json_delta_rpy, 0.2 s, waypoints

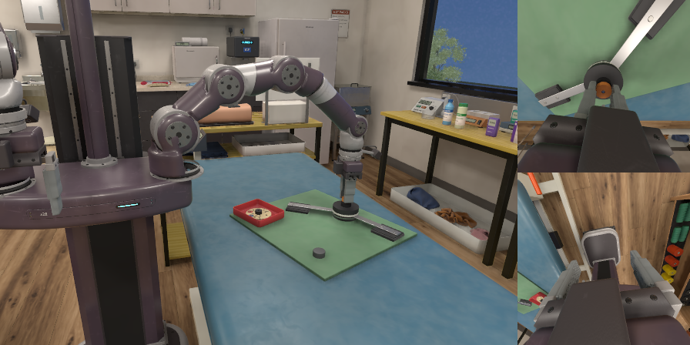R 341 -75 277, 0 0 -100, 0 -100 0, 94. L 23 701 77, 0 0 -100, -98 21 0, 29. Base. Camera 943 119 518, -90 29 -33, 30 95 1

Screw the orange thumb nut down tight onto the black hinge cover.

{"right": {"position": {"x": 0.0, "y": 0.3, "z": 0.0}}, "left": {"position": {"x": -0.3, "y": -0.3, "z": -2.5}, "rotation": {"roll": 0.5, "pitch": -0.1, "yaw": -17.9}, "grip": 0.24}, "base": {"forward": 0.1, "left": 0.0, "turn_left": 0.0}}
